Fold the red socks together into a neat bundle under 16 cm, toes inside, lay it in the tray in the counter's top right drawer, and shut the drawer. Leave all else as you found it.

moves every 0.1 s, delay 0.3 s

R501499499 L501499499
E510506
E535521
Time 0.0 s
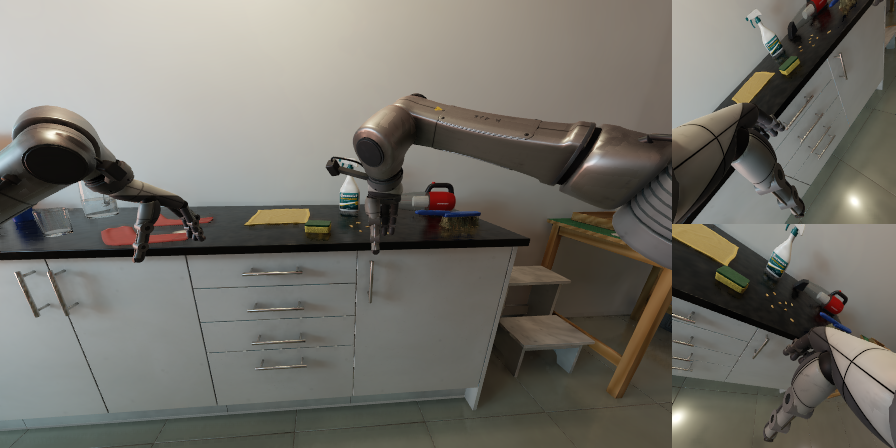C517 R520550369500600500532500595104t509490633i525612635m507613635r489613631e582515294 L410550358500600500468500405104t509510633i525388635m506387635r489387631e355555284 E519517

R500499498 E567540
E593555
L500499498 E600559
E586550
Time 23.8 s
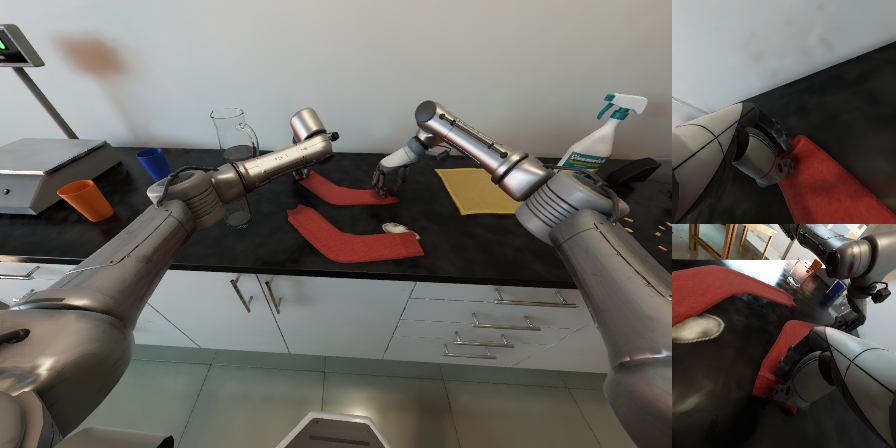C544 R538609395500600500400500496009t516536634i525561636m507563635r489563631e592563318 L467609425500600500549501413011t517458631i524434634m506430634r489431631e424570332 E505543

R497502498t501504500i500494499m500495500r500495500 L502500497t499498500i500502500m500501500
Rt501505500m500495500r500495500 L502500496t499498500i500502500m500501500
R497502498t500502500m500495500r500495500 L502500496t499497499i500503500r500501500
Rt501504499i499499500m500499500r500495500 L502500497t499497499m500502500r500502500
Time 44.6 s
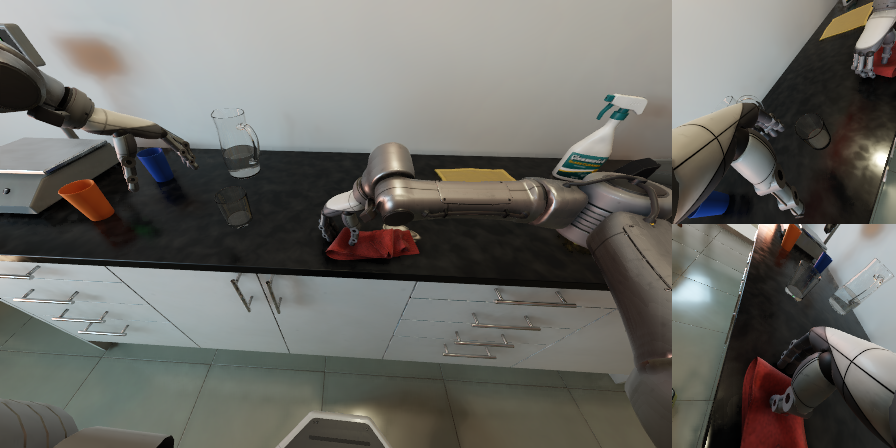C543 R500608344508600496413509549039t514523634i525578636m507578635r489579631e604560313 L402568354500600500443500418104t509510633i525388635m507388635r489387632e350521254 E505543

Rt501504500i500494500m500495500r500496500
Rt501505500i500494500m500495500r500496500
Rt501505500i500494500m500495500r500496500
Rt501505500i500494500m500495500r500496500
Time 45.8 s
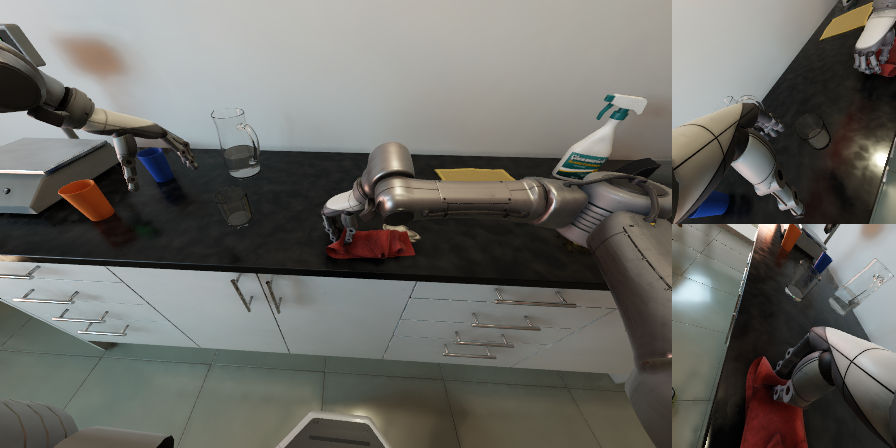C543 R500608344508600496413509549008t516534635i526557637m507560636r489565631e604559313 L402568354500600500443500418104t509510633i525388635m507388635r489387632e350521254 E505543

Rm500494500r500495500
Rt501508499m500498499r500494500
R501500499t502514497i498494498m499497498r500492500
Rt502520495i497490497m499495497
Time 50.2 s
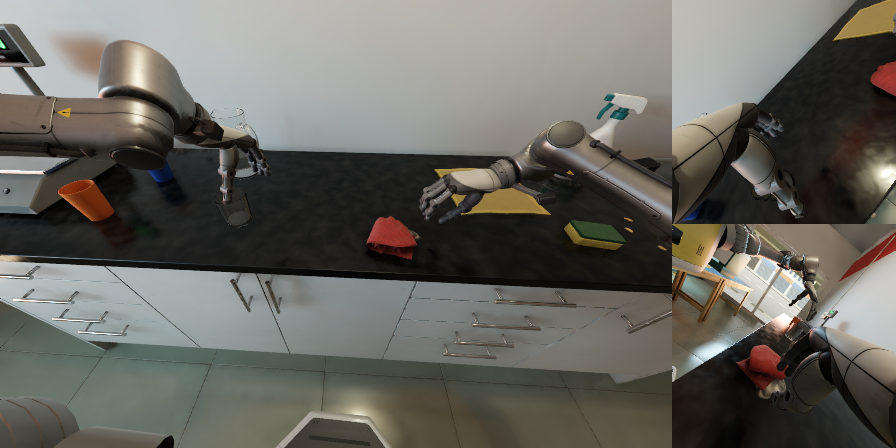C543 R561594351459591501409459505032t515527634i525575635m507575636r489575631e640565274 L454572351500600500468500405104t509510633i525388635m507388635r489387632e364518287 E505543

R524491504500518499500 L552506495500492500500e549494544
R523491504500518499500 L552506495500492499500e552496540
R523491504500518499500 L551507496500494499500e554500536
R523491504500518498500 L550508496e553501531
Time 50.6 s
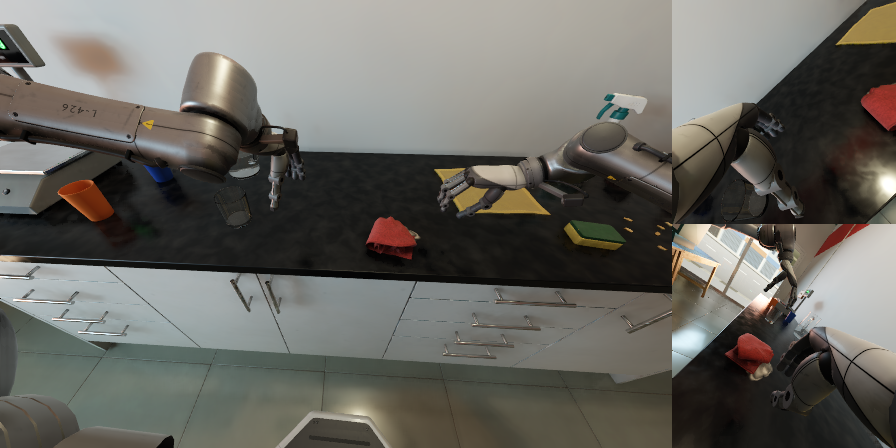C543 R572591354463592511413462530032t515527634i525575635m507575636r489575631e646558263 L476575349499600500479500402104t509510633i525388635m507388635r489387632e382516307 E505543

R523491504500518498500 L550509495e552501526
R522490504500518498500 L550510495
R522491504500518499500 L550511495
R520491504500517499500 L550512496
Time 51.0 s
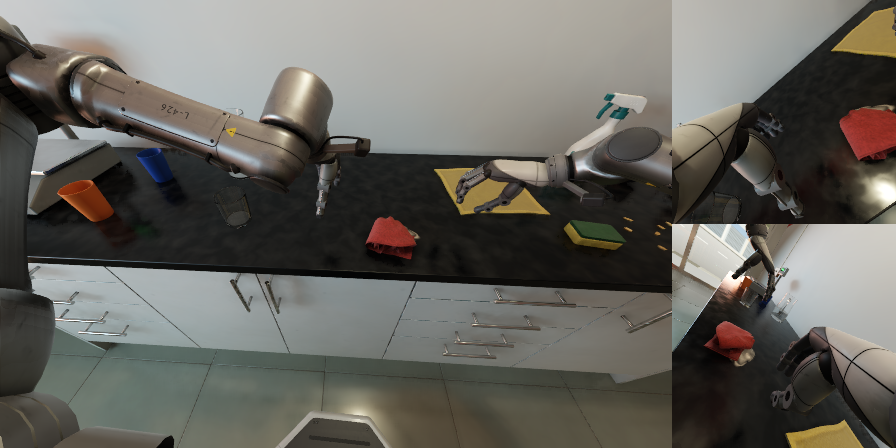C544 R582588357469593519423464552032t515527634i525575635m507575636r489575631e649549254 L498578348500600499485499401104t509510633i525388635m507388635r489387632e404515320 E505543

R516493503500514499500 L549512496
R511494501500510499500 L546511496e551508509
R506496500500505499500 L539509496e542506505
L529507496
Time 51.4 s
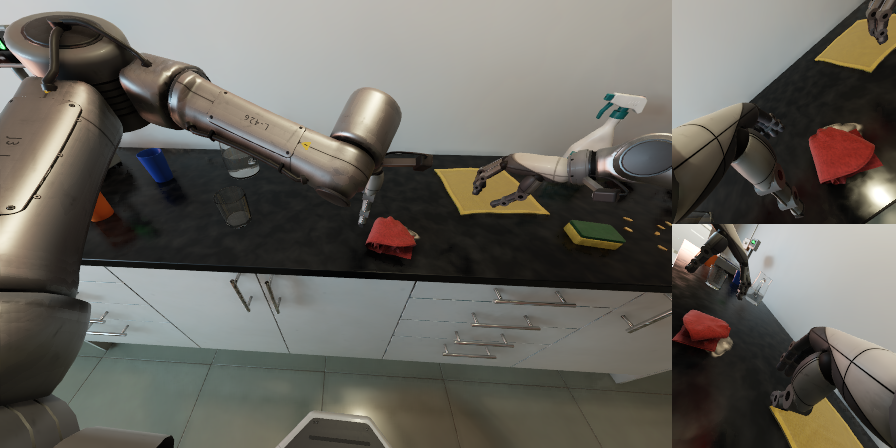C543 R591585359476594525437465569032t515527634i525575635m507575636r489575631e649542247 L519583347500600499485499401104t509510633i525388635m507388635r489387632e426518328 E505543

L516504498
hold
hold
hold
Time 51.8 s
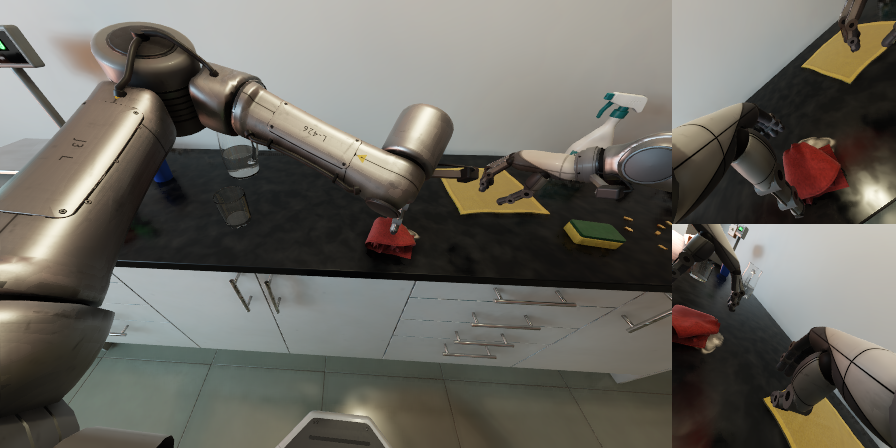C543 R593584359478594526440466572032t515527634i525575635m507575636r489575631e649541246 L533587346500600500485499401104t509510633i525388635m507388635r489387632e440520329 E505543

hold
hold
hold
R498499499 L498499499
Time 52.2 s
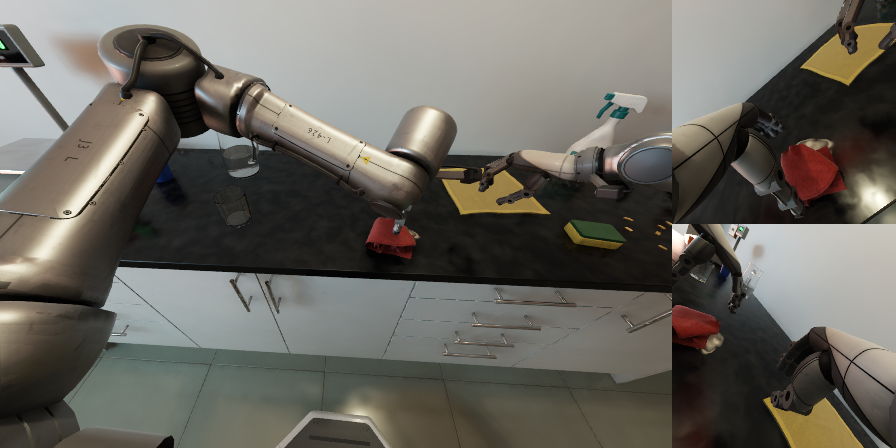C543 R593584359478594526440466572032t515527634i525575635m507575636r489575631e649541246 L533587346500600500485500401104t509510633i525388635m507388635r489387632e440520330 E505543

hold
L498499499
hold
hold
L500509499500504500500
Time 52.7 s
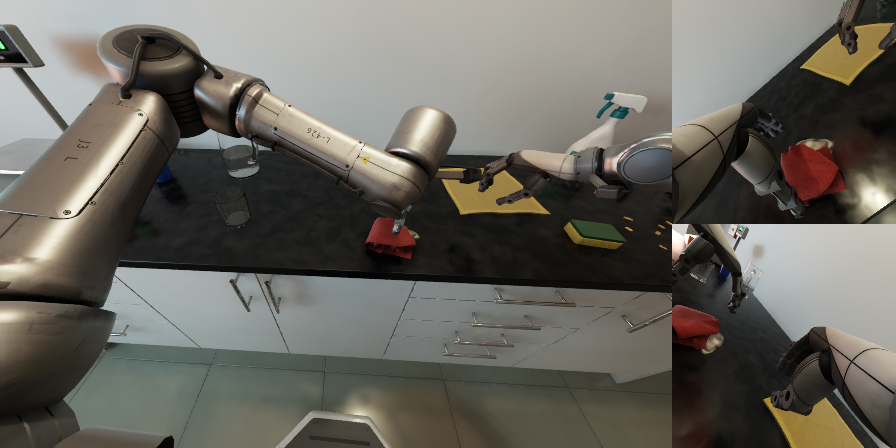C543 R593584359478594526440466572032t515527634i525575635m507575636r489575631e649541246 L533587346500600500485500401104t509510633i525388635m507388635r489387632e440520330 E505543

L500521499500508500500
L500531500500512500500
L501535500500514500500
L501531499501512500500e497521505
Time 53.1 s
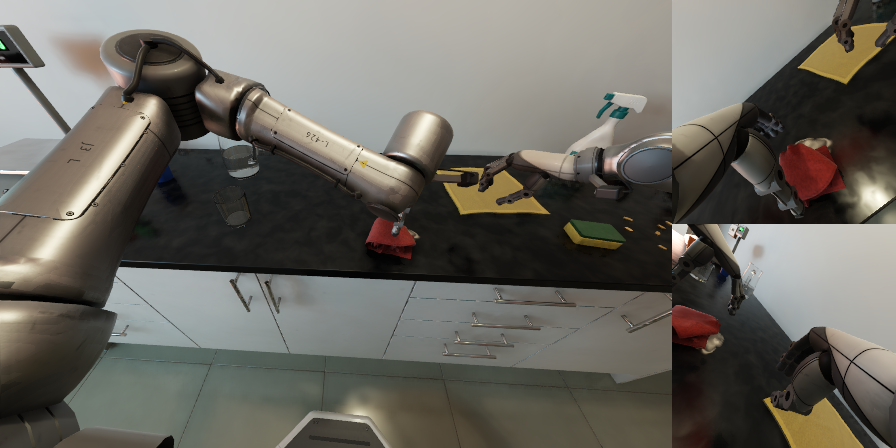C543 R593584359478594526440466572032t515527634i525575635m507575636r489575631e649541246 L533591346500600500479500402104t509510633i525388635m507388635r489387632e439523331 E505543

L500525498501508499500
L500520498500504499500
L499518499
L498510500
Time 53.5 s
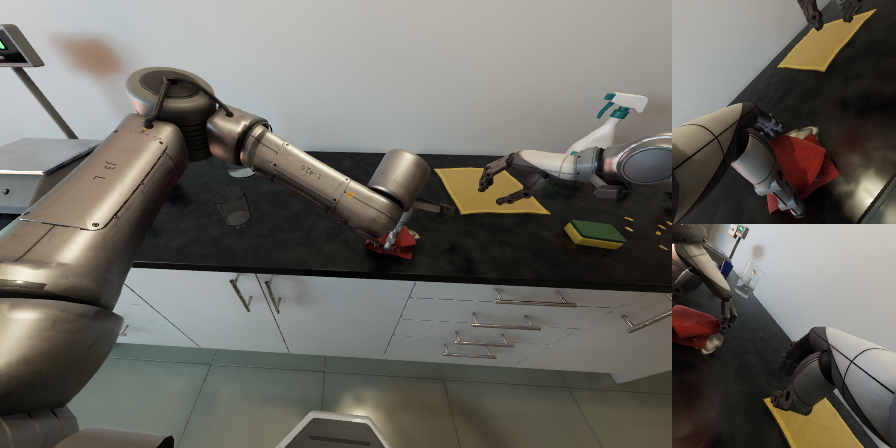C544 R593584359478594526440466572032t515527634i525575635m507575636r489575631e649541246 L534604346500600501463500407104t509510633i525388635m507388635r489387632e437532333 E505543

hold
hold
hold
hold
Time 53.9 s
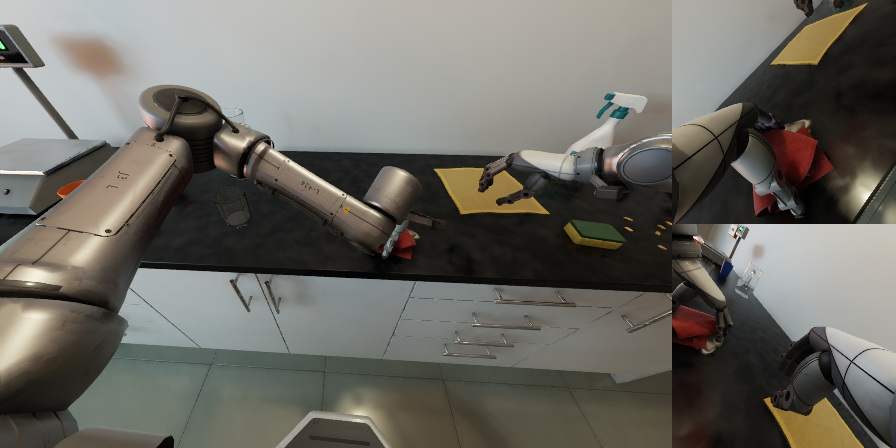C543 R593584359478594526440466572032t515527634i525575635m507575636r489575631e649541246 L534609346500600500462500408104t509510633i525388635m507387635r489387632e437536334 E505543

Lt500498501i500501501
Lt501495501i500507501m500504500r500504500
Li500507501m500505500r500505500
Li500503500
Lt500499500i500497498m500505500r500504500
Lm500505500r500504500
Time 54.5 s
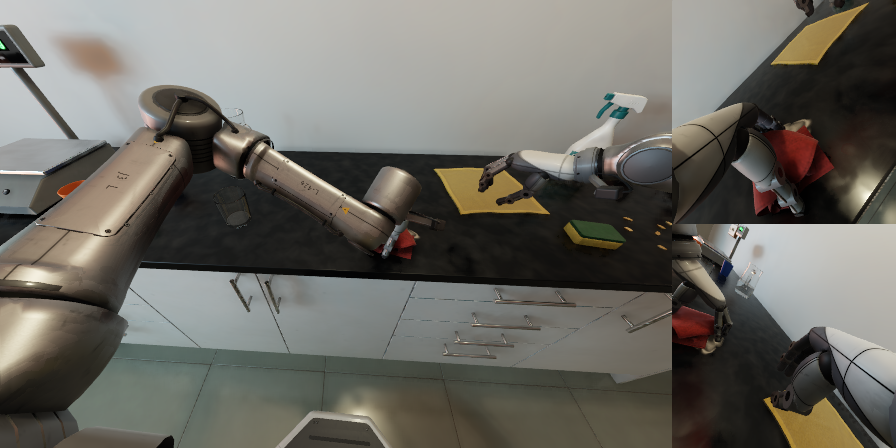C543 R593584359478594526440466572032t515527634i525575635m507575636r489575631e649541246 L534609346500600500462500407098t509507634i525396637m507390635r489390632e437536333 E505543

Li500496498m500505500r500504500
Lt499505498i500491497m500505500r500504500
Lt499505499m500505500r500504500
Lm500505500r500504500
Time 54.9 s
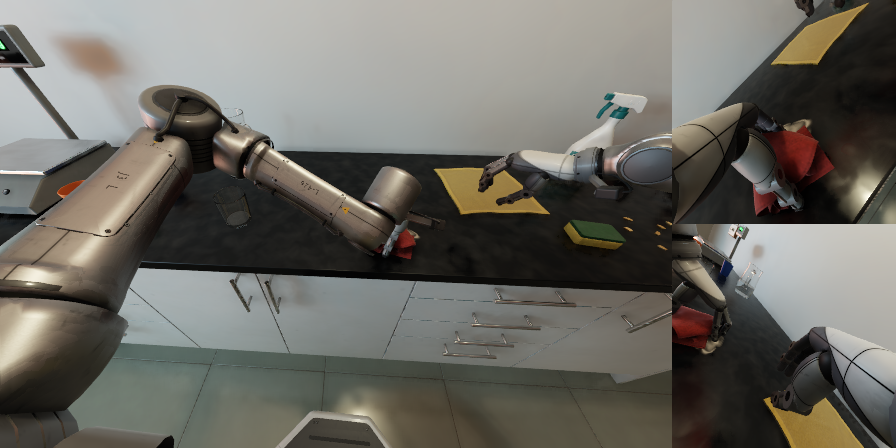C543 R593584359478594526440466572032t515527634i525575635m507575636r489575631e649541246 L534609346500600500462500407093t509505634i524397637m507395635r489395632e437536333 E505543

Lm500505500r500504500
Lm500505500r500504500
Lm500505500r500504500
Lm500505500r500504500
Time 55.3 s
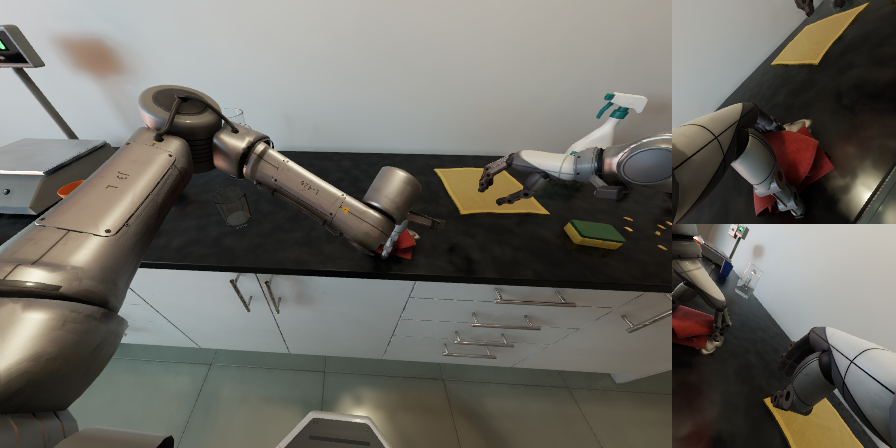C543 R593584359478594526440466572032t515527634i525575635m507575636r489575631e649541246 L534609346500600500462500407098t509510633i524392636m507400635r489400632e437536333 E505543

Lm500505500r500504500
Lm500505501r500505500
Lm500505501r500505500
Lm500505500r500505500
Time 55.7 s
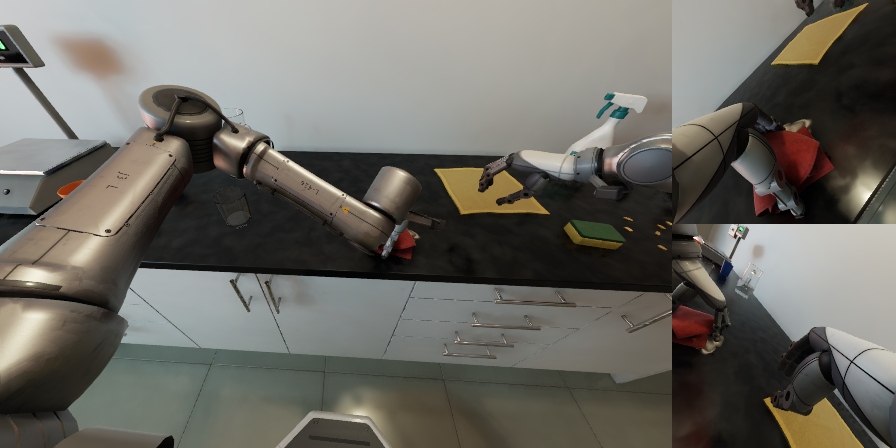C543 R593584359478594526440466572032t515527634i525575635m507575636r489575631e649541246 L534609346500600500462500407095t509510633i524392636m507405635r489405632e437536333 E505543

L499500499m500505500r500505500
Lm500505500r500505500
Lm500505500r500505500
Lm500505500r500505500
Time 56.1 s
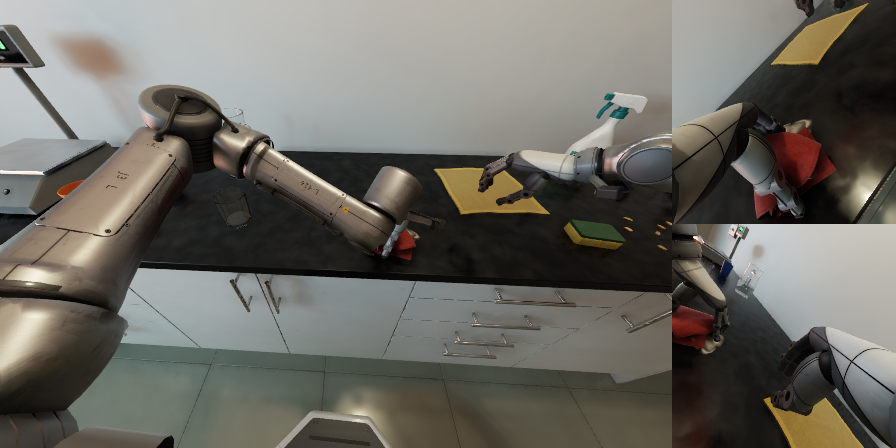C543 R593584359478594526440466572032t515527634i525575635m507575636r489575631e649541246 L534609346500600500462500407093t509510633i524392636m507410635r489411632e437536333 E505543

Lm500505500r500505500
Lm500505500r500505500
Lm500505500r500505500
Lm500505500r500505500
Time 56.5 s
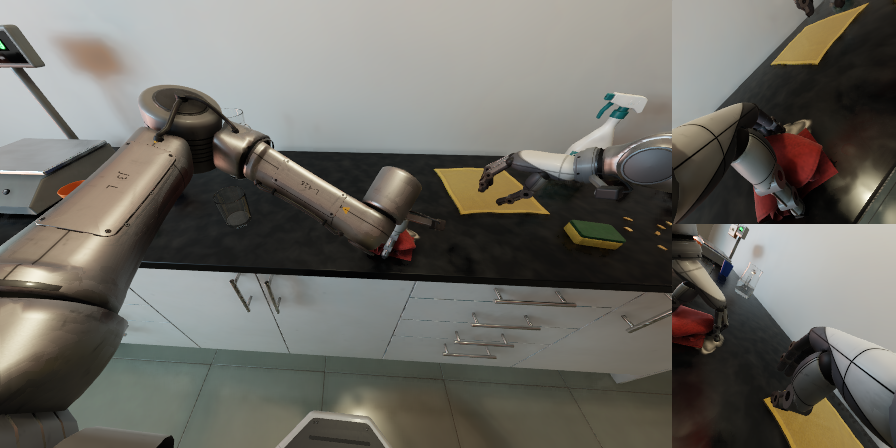C543 R593584359478594526440466572032t515527634i525575635m507575636r489575631e649541246 L534609346500600500462500407091t509510633i524392636m507414635r489417632e437536333 E505543

Lm500505500r500506500
Lm500505500r500506500
Lm500505500r500506500
Lm500505500r500506500
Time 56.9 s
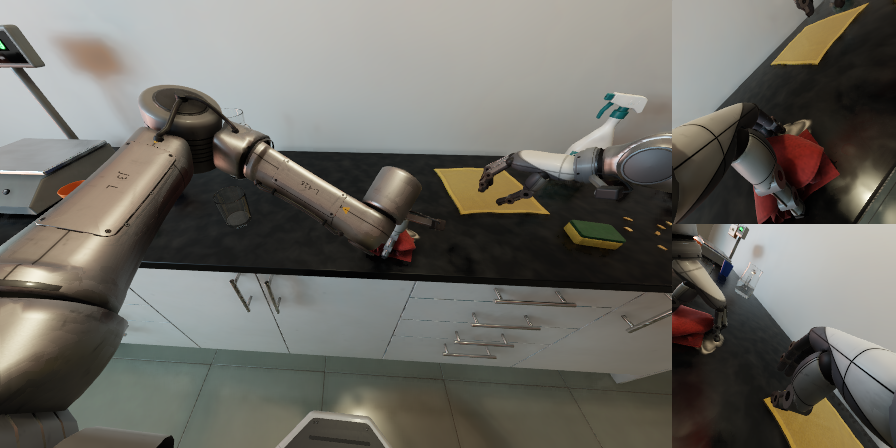C543 R593584359478594526440466572032t515527634i525575635m507575636r489575631e649541246 L534609346500600500462500407089t509510633i524392636m507419635r489423632e437536333 E505543

Lm500505500r500506500
Lm500505500r500506500
Lm500505500r500506500
Lm500505500r500506499
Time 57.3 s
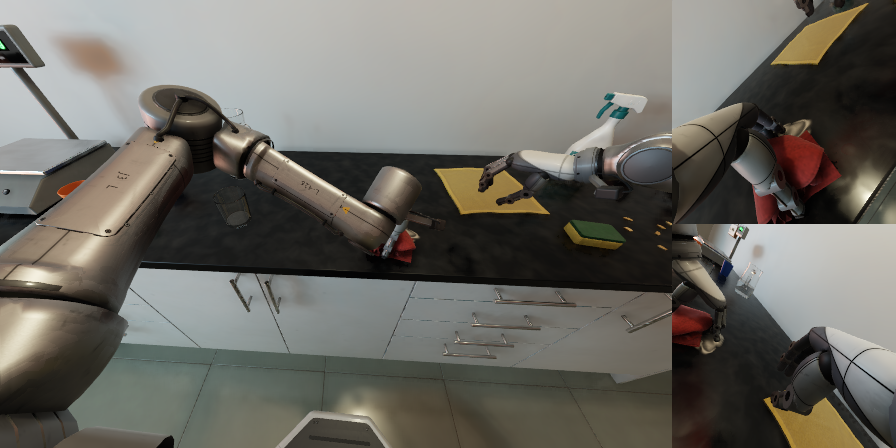C543 R593584359478594526440466572032t515527634i525575635m507575636r489575631e649541246 L534609346500600500462500407086t509510633i524392636m507424635r489430632e437536333 E505543

Lm500505500r500506499
Lm500505500r500506500
Lm500505500
Lm500505500r499505500
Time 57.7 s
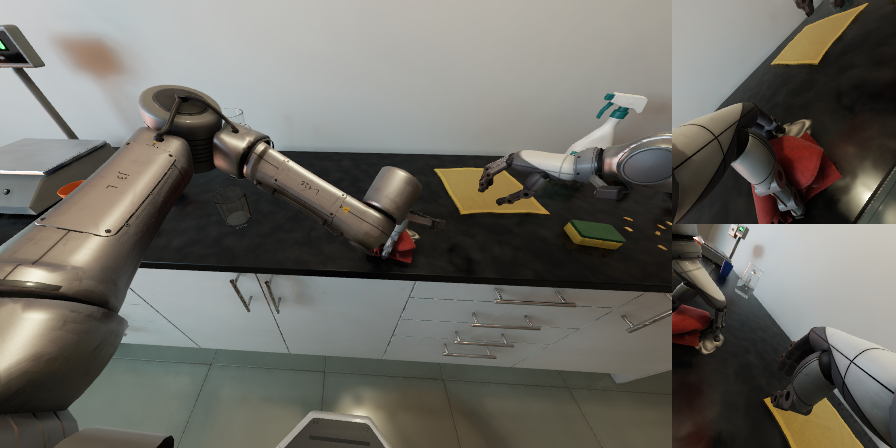C543 R593584359478594526440466572032t515527634i525575635m507575636r489575631e649541246 L534609346500600500462500407083t509510633i524392636m507430635r489437631e437536333 E505543

Lm500505500r499506499
Lm500505500r500506499
Lm500505500r500506500
Lm500505500
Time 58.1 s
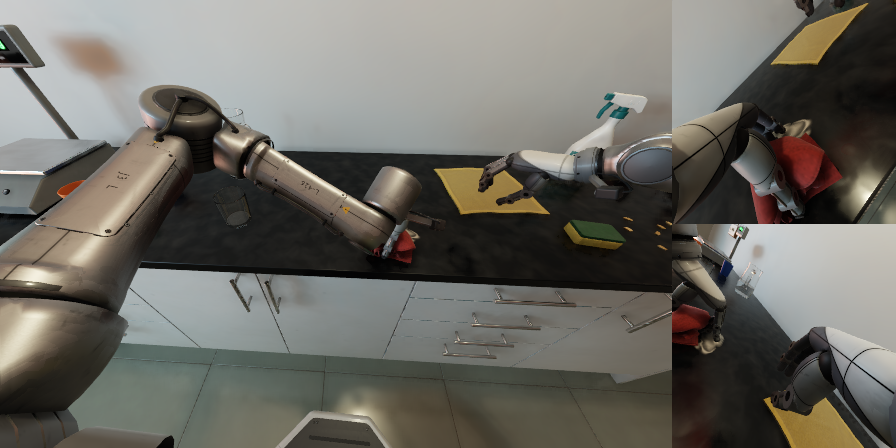C543 R593584359478594526440466572032t515527634i525575635m507575636r489575631e649541246 L534609346500600500462500407080t509510633i524392636m507436635r488442632e437536333 E505543

Lm500505500
Lm500505500
Lm500505500
Lm500505500
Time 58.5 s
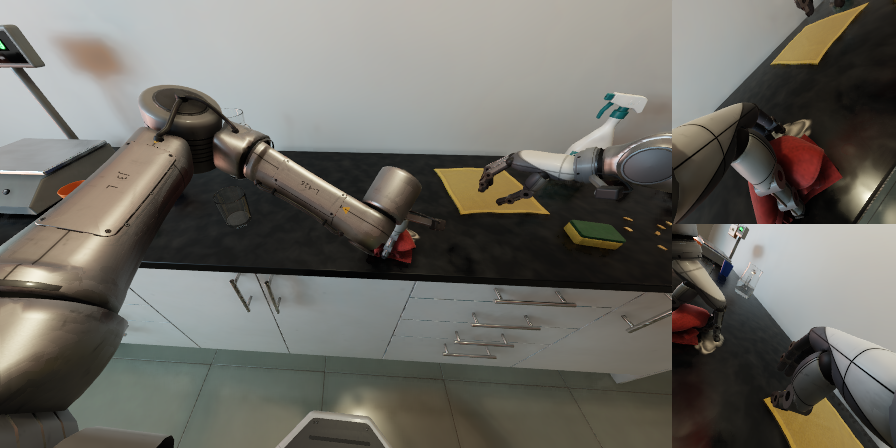C543 R593584359478594526440466572032t515527634i525575635m507575636r489575631e649541246 L534609346500600500462500407078t509510633i524392636m507441635r488448632e437536333 E505543

Lm500505500
Lt500490502i500499500m500501499r500479500
Lt501478504i500506502m500503498r500474500
Lt501467503i500513502m499505496
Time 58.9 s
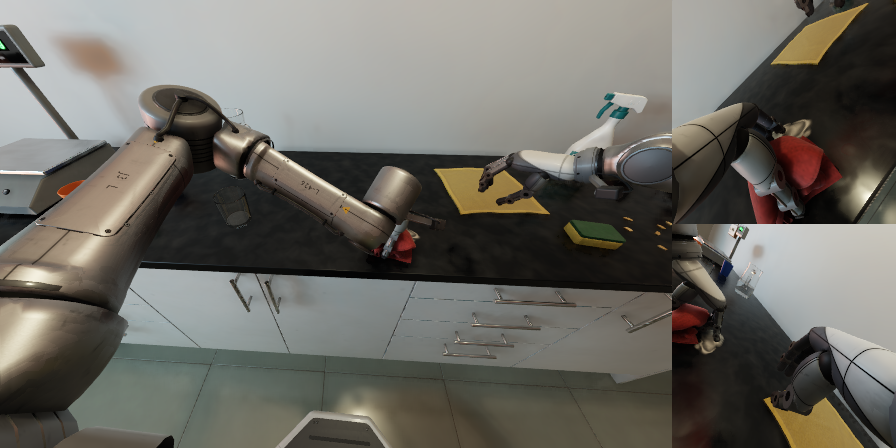C543 R593584359478594526440466572032t515527634i525575635m507575636r489575631e649541246 L534609346500600500462500407075t509510633i524392636m507447635r488448632e437536333 E505543

Lt500470501i500514502
Lt500478499m499505497r500498499
Lt498486498i500505500r500501500
Lt499487497i500507500m500506499r500503500
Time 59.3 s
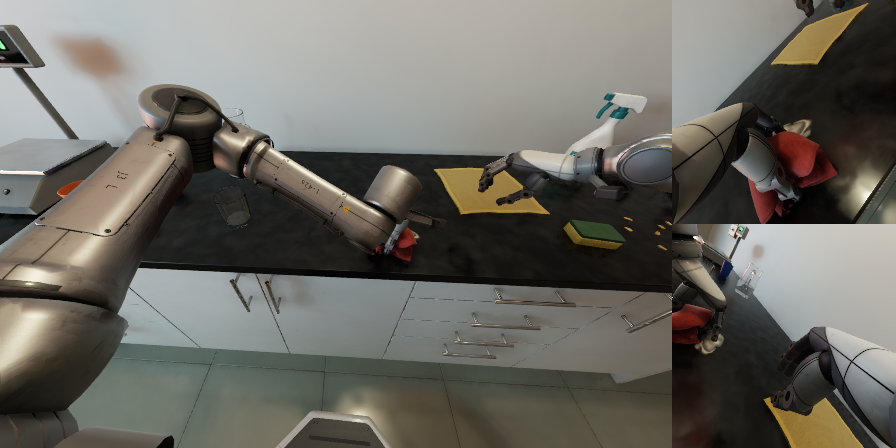C543 R593584359478594526440466572032t515527634i525575635m507575636r489575631e649541247 L534609346500600500462500407043t512486637i524403638m506451632r488423632e437536334 E505543

Lt501478492i500520495r500506500
L499493499t501480493r500509500
L499481498t500483494i499516496r500510500
L497465499t501482494i499509498r500511500
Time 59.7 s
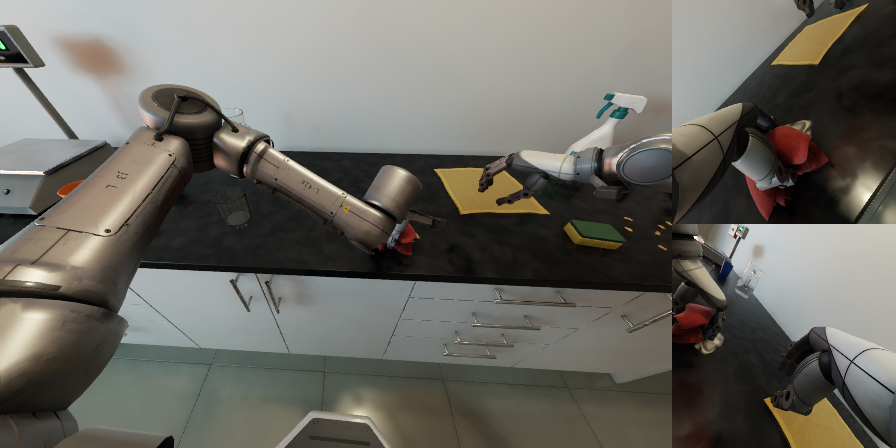C543 R593584359478594526440466572032t515527634i525575635m507575636r489575631e649541246 L534609346500600500462500407025t515473634i524411638m506452633r488425632e437536333 E505543

L495454500t500484495r500511500e493468493
R491499500501500500500 L487452503500498500500t500484495r500511500e487466491
R480501502501500501500 L476456506500495500500t500485495i500502499r500511500e479470490
R468503505502499501500 L464464511500492500500t500485495i500502500e470477489
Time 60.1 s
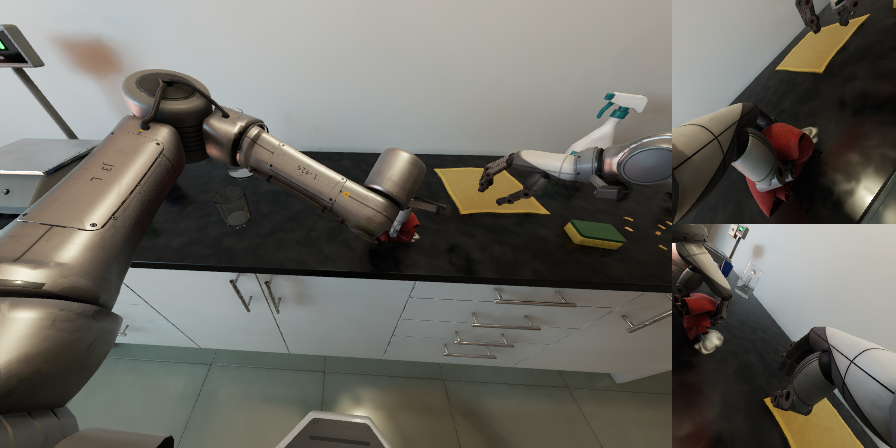C544 R593584359478594526440466572032t515527634i525575635m507575636r489575631e649541246 L533596346500600500462500407010t516466632i523430633m507449635r488438632e435528332 E505543

R458504507503497502500e497513521 L456471514500490500500t500484495i500502500
R451505507503497503500 L453477515500489500500t500485495
R449505507503497503500 L453478514500489501500t500484495i500502500
R449505507503497503500 L453480514499489501500t500484494i500502499
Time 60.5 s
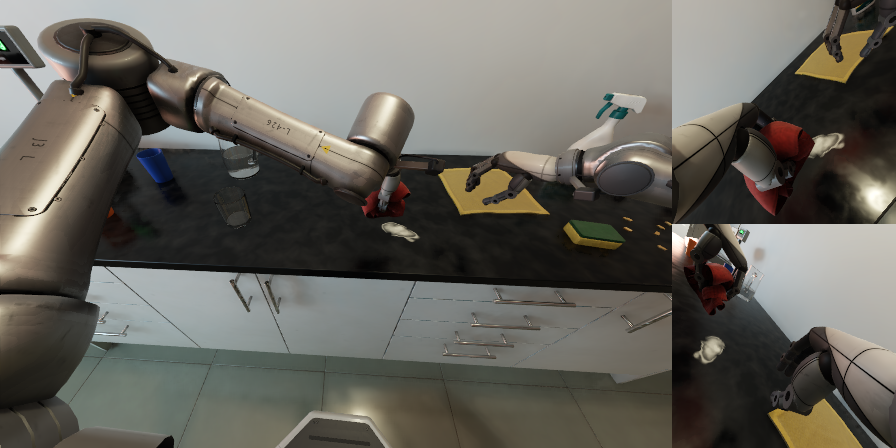C543 R581585362476593528439463570032t515527634i525575635m507575636r489575631e648544252 L520581351501600500472501404008t516465632i523432633m507449636r488448632e422517327 E505543

R450505507504497503500 L453480514499490501500t501484494
R451505507504497503500 L454480514500490501500t500484494e468490483
R453505507503497502500 L455480514500490500500t500485494e471491483
R460504505503498502500 L462483512500491500500t500485494e477494486
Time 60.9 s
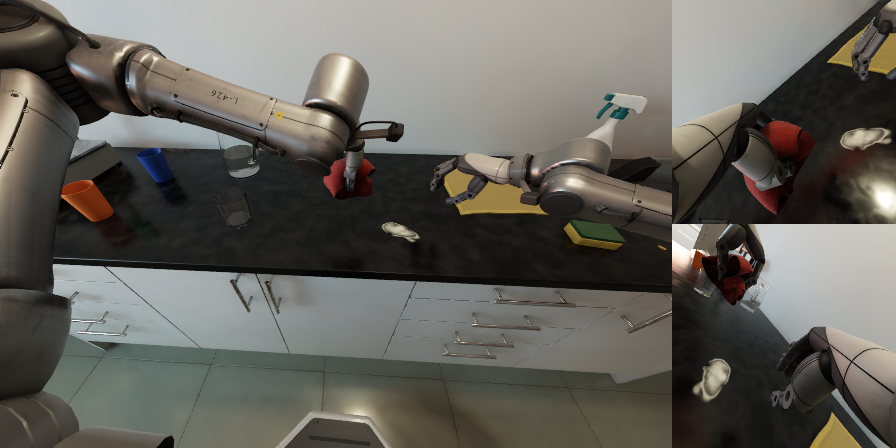C544 R560588365471591530438458566032t515527634i525575635m507575636r489575631e645555264 L500572357500600500487500401007t516464632i523434632m507448636r488448632e407513321 E505543

R469503504502499502500 L471487509500493501500t500485494
R481502502 L483492504t500486495
R493500500501499501500 L493496500t500486495
Lt500486495
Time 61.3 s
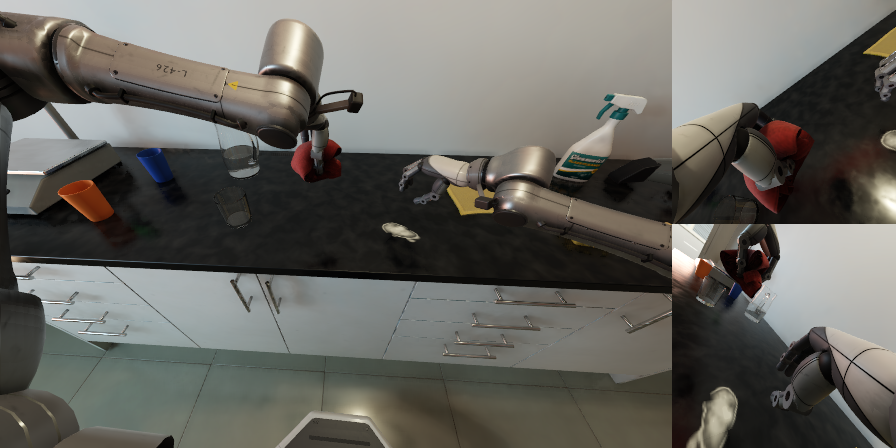C544 R543590368467589533437454562032t515527634i525575635m507575636r489575631e639567275 L484566362500600500500500400006t517463631i523434632m507447636r488448632e397510314 E505543

L500499499t500486495
Lt500486495
Lt500486495
Lt500486495
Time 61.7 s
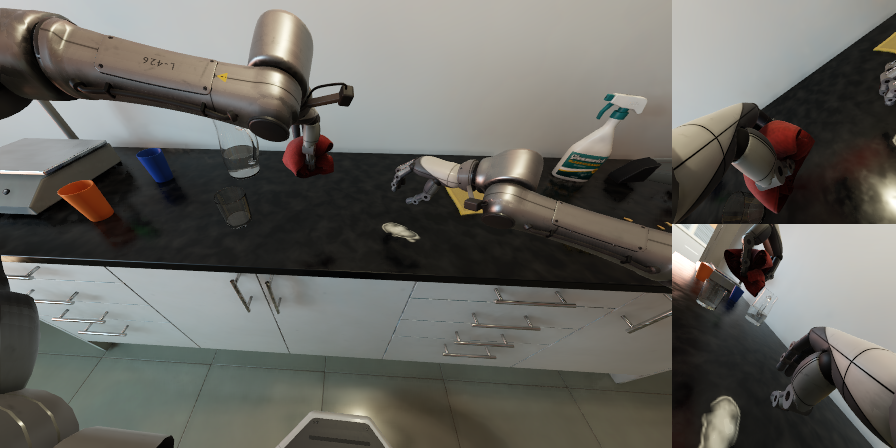C544 R541590368466588533437453561032t515527634i525575635m507575636r489575631e638569277 L483565363500600500501500400006t517463631i523434632m507447636r488448632e395509313 E505543

R499499499 Lt500486495
Lt500486495
Lt500486495
Lt500486495
Lt500486495
Lt500486495
Lt500486495
Lt500486495
Lt500486495
Lt500486495
Lt500486495
Lt500486495
Lt500486495
Lt500486495
Lt500486495
Lt500486495
Lt500486495
Lt500486495
Lt500486495
Lt500486495
Lt500486495
Lt500486495
Lt500486495
Lt500486495
Lt500486495
Lt500486495
Lt500486495 B500500498
Lt500486495 B499499491
Lt500486495 B497497481
Lt500486495 B496496470
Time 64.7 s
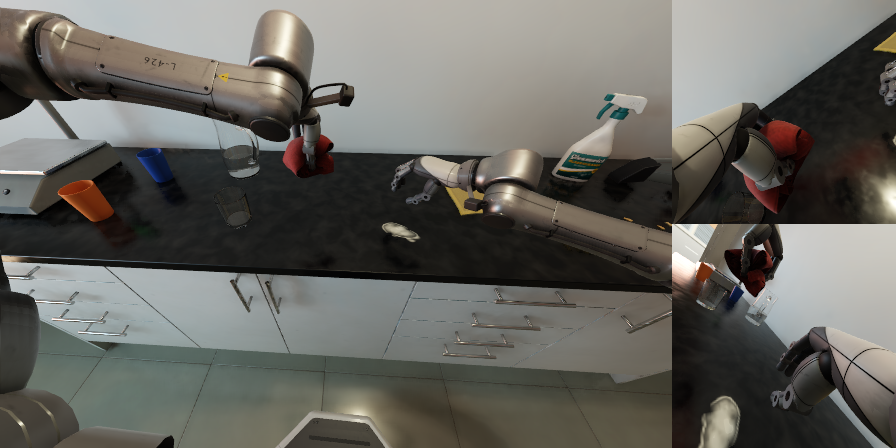C544 R541590368466588533437453561032t515527634i525575635m507575636r489575631e638569276 L483565363499600500501500400006t517463631i523434632m507447636r488448632e396509313 E505543

Lt500486495 B494495460
Lt500486495 B493494451
Lt500486495 B492493443
Lt500486495 B491492436
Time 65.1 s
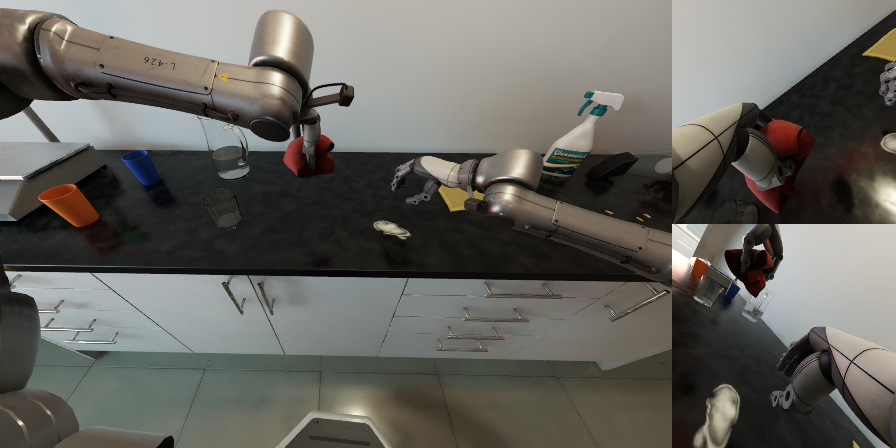C544 R541590368466588533437453561032t515527634i525575635m507575636r489575631e640569273 L483565363500600500501500400006t517463631i523434632m507447636r488448632e398509314 E505543

Lt500486495 B490491430
Lt500486495 B489491425
Lt500486495 B489491421
Lt500486495 B488490418
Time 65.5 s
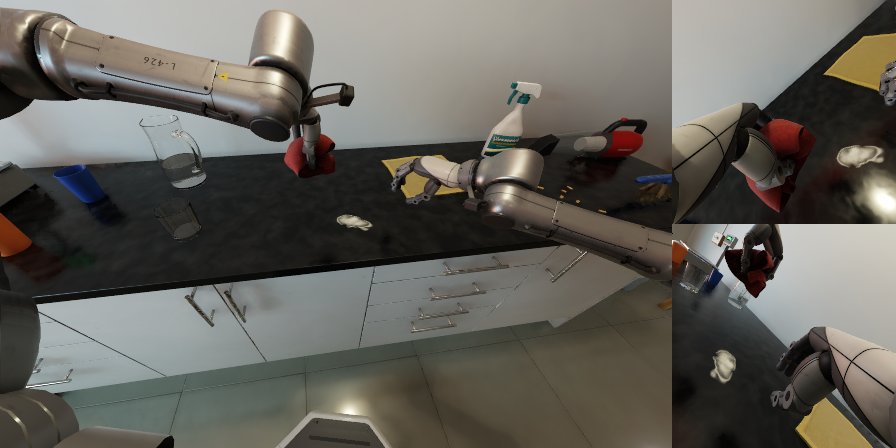C544 R541590368466588533437453562032t515527634i525575635m507575636r489575631e641569272 L483565363500600500501500400006t517463631i523434632m507447636r488448632e399509315 E505543

Lt500486495 B488490418
Lt500486495 B488490418
Lt500486495 B489490420
Lt500486495 B489490424
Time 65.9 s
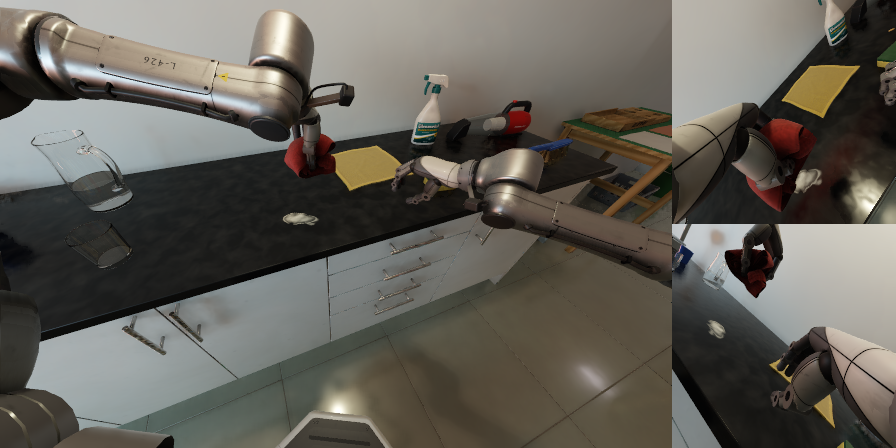C544 R541590368466588533437453561032t515527634i525575635m507575636r489575631e641569271 L483565363499600500501500400006t517462631i523434632m507447636r488448632e399509315 E505543

Lt500486495 B490491428
L498499499501500499500t500486495 B491492434
Lt500486495 B492493441
Lt500487495 B492494449
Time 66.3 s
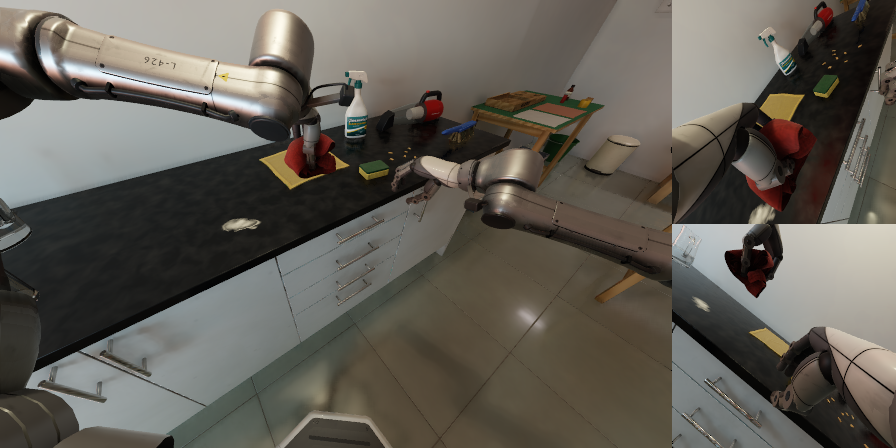C544 R541590368466588533437453561032t515527634i525575635m507575636r489575631e640569272 L483565363499600500501500400005t517462631i523434632m507447636r488448632e398509315 E505543

Lt500487495 B494495457
Lt500487495 B496496467
Lt500487495 B497497477
Lt500487495 B498498488
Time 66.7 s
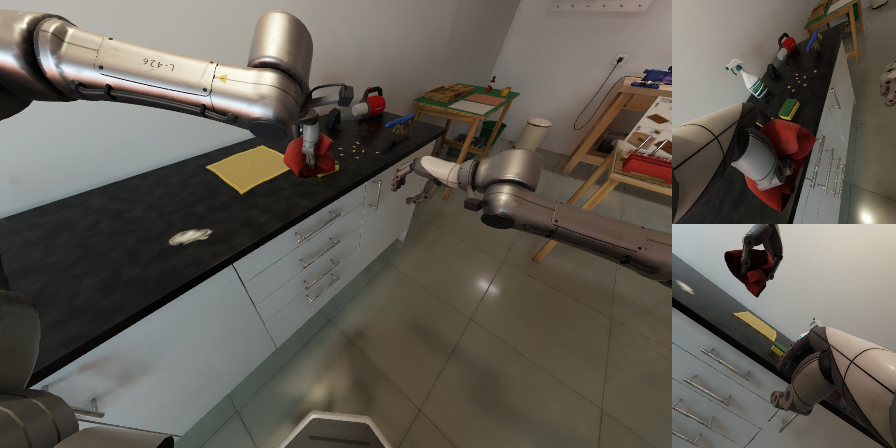C544 R541590368466588533437452561032t515527634i525575635m507575636r489575631e639569274 L482565363500600500501500400005t517462631i523434632m507447636r488448632e396510314 E505543

Lt500487495
Lt500487495
Lt500487495
Lt500487495
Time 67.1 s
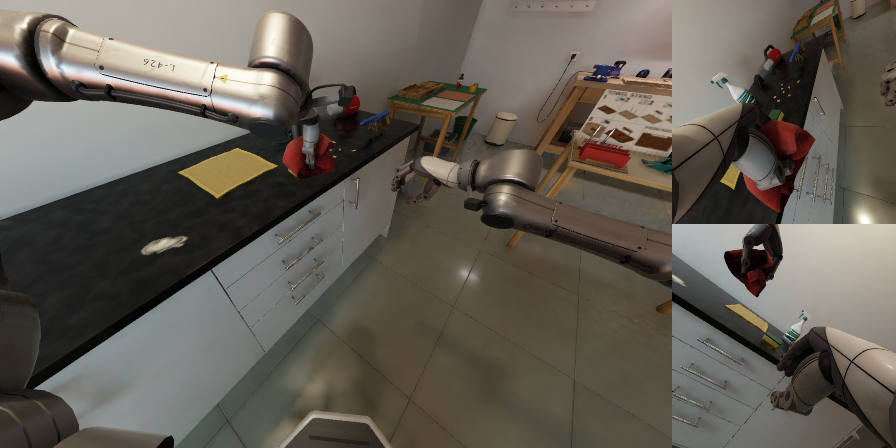C543 R541590368466588533437452561032t515527634i525575635m507575636r489575631e638569277 L482565363500600500501500400005t517462631i523434632m507447636r488448632e395510313 E505543

Lt500487495
L500499498t500487495
Lt500487495
Lt500487495
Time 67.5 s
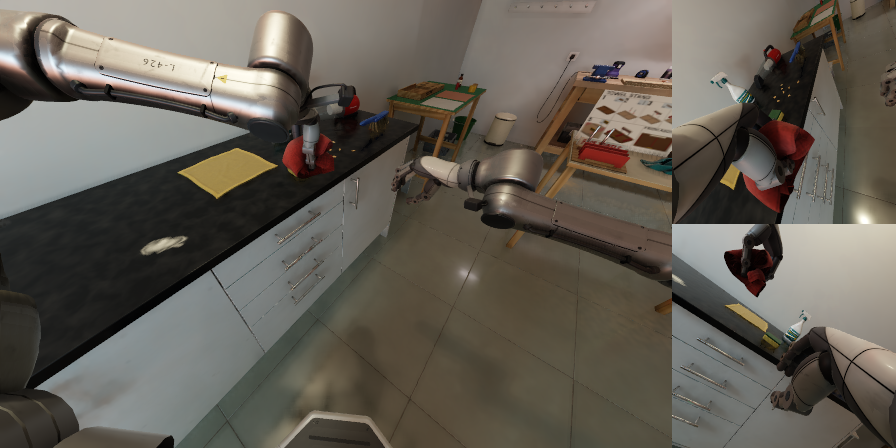C544 R541590368466588533437453561032t515527634i525575635m507575636r489575631e638569277 L483565363500600500501500400005t517462631i523434632m507447636r488448632e395510313 E505543

Lt500487495
Lt500487495
Lt500487495
R494501499 Lt500487495
R484505500501499501500 Lt500487495
R472510502 Lt500487495
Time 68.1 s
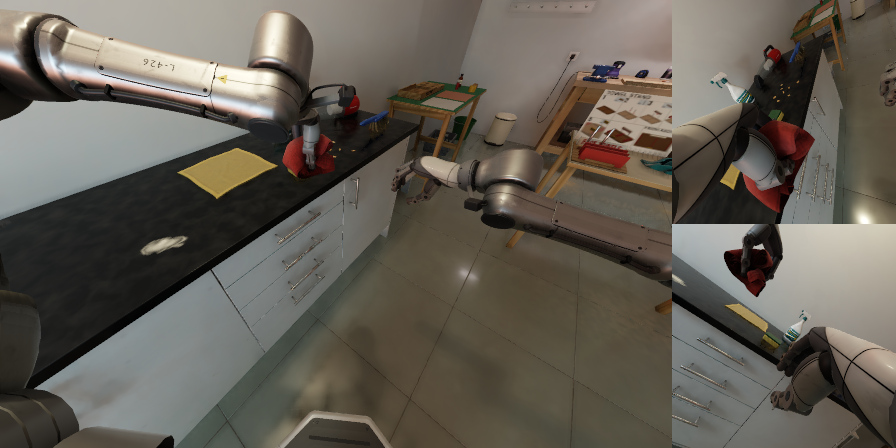C544 R541590368466588533437453561032t515527634i525575635m507575636r489575631e638569277 L483565363500600501501501400005t517462631i523434632m507447636r488448632e395510313 E505543

R461515503502499502500 Lt500487495
R454518503503498503500 Lt500487495
R452519503503498503500 Lt500487495
R451518503503498502500 Lt500487495
